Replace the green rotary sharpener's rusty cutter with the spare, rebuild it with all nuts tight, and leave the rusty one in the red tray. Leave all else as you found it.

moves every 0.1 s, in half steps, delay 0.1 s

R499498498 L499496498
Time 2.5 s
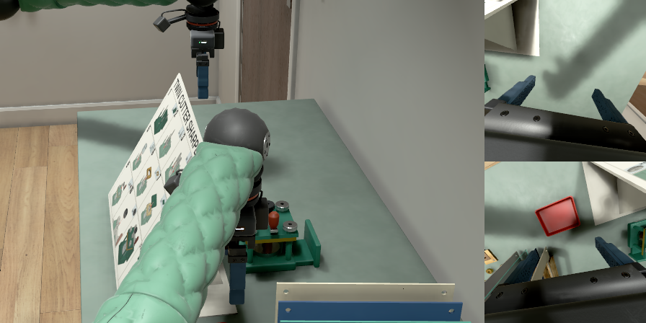C528 R501674489500600500492500600110e458638371 L482664644500600500492500600110e363628686

R499494498 L499494498
R499488498e506496508 L497488497e511488497
R496478499e506486508 L496478499e511478497
R496470499e506478508 L496468499e511468497
R497464497e506472508 L497462497e514462496
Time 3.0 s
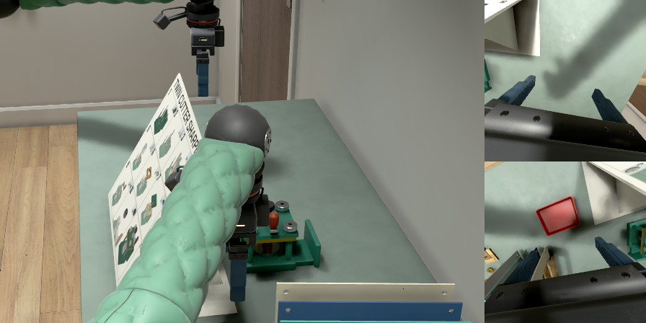C528 R501673489500600500492500600110e459636371 L482663644500600500492500600110e363626686

R499454498e504460507 L499452498e514454496
R499446498e506456508 L499446498e514450496
R499440498e505454510 L499438498e514448494
R499446498e505460510 L499444498e514452496
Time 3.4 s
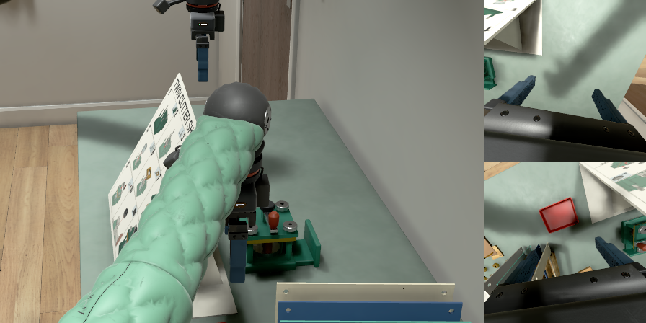C528 R501665489500600500492500600110e458627371 L482655644500600500492500600110e363617686

R499452498e506464508 L499452498e514454496
R498454499e506462508 L499454498e512452495
R496456499e506464508 L497454497e512454495
R497458497e506466508 L496456499e511458497
